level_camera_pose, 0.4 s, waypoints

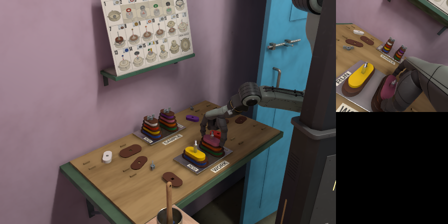R 173 693 1094, -8 99 -6, -66 -1 75, 53, tips 19 8 149, 19 107 150, 8 54 76, -13 51 68. Base. Camera 777, -1 46 89, 100 2 0
R543673523492599494434499575053t500500500i500500500m500500500r500500500 B500500500

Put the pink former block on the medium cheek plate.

R543673523492599494434499575065t500492500i500507500m500500507r500499506
